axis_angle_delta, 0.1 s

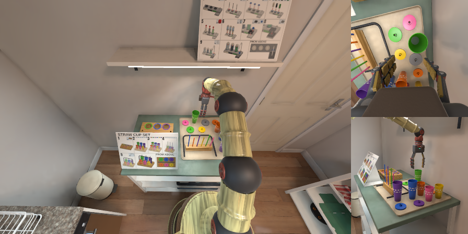R 775 -37 192, -1 -1 -100, 99 -13 -1, 86. Base. Camera 60 191 920, 67 0 -75, 1 -100 0

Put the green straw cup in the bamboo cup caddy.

position: 2.8 3.0 -0.3; rotation: -0.01 -0.08 1.00 5.0
base: 0.0 0.0 0.0
